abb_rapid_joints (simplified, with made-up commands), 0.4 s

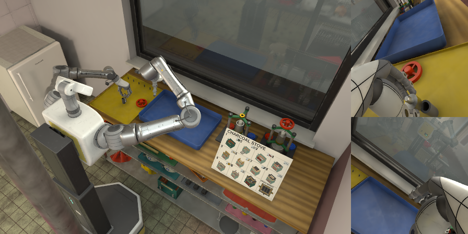R joints 82 65 -39 116 -104 102 -117, 533 -177 1255, 0 0 -100, 100 0 0, 104, tips 9 -10 133, 25 112 135, 6 113 135, -11 113 131. L joints 53 61 -67 92 95 -43 -30, 659 285 853, -4 2 -100, -47 88 4, 25, tips 15 -29 134, 26 -70 135, 7 -69 135, -11 -43 71. Torso joints 771. Base. Camera -468 -995 2407, 55 39 -74, 57 -82 -1
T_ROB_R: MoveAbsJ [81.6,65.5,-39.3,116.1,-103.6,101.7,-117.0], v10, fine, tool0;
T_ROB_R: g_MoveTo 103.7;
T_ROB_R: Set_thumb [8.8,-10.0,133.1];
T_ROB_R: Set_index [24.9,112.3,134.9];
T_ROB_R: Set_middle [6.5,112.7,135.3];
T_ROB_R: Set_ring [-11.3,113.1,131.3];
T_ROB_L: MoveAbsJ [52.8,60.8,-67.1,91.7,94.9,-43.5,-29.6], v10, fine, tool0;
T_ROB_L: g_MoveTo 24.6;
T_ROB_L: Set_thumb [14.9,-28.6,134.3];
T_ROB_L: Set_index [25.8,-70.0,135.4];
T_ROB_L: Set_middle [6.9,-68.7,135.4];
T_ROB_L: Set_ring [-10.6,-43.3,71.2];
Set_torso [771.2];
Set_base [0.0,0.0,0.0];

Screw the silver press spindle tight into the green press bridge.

T_ROB_R: MoveAbsJ [81.6,65.5,-39.2,116.2,-103.6,101.7,-117.0], v10, fine, tool0;
T_ROB_R: Set_thumb [8.8,-9.9,133.1];
T_ROB_R: Set_middle [6.5,112.7,135.4];
T_ROB_R: Set_ring [-11.4,113.0,131.4];
T_ROB_L: MoveAbsJ [53.4,61.7,-66.7,93.3,94.7,-43.9,-28.0], v30, fine, tool0;
T_ROB_L: g_MoveTo 7.5;
T_ROB_L: Set_thumb [17.0,-46.7,129.8];
T_ROB_L: Set_index [24.7,-62.3,133.6];
T_ROB_L: Set_middle [6.8,-62.7,133.0];
T_ROB_L: Set_ring [-10.6,-43.4,66.0];
Set_base [0.0,0.1,0.0];
